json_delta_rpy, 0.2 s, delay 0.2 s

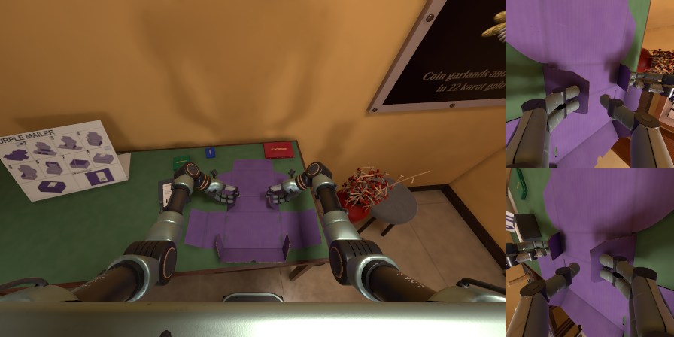R 533 -82 74, 0 67 -74, 0 -74 -67, 29, tips 0 -23 145, 12 22 147, -12 23 147. L 532 81 74, 1 -67 -74, 0 -74 67, 29, tips 0 23 145, 12 -23 147, -12 -23 147. Base. Head 0 53. Camera 130 0 816, 60 0 -80, 0 -100 0

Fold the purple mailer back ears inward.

{"right": {"position": {"x": 4.6, "y": -15.0, "z": -14.7}, "rotation": {"roll": -7.6, "pitch": 4.2, "yaw": 2.4}, "grip": 0.20, "thumb": {"thumb_x": 0.0, "thumb_y": 1.8, "thumb_z": -0.5}, "index": {"index_x": 0.0, "index_y": -1.2, "index_z": -0.5}, "middle": {"middle_x": 0.0, "middle_y": -2.7, "middle_z": -0.3}}, "left": {"position": {"x": 4.5, "y": 15.0, "z": -14.9}, "rotation": {"roll": 7.5, "pitch": 3.9, "yaw": -2.2}, "grip": 0.15, "thumb": {"thumb_x": 0.0, "thumb_y": -2.2, "thumb_z": 0.4}, "index": {"index_x": 0.0, "index_y": 3.2, "index_z": -1.0}, "middle": {"middle_x": 0.0, "middle_y": 1.7, "middle_z": -0.4}}}
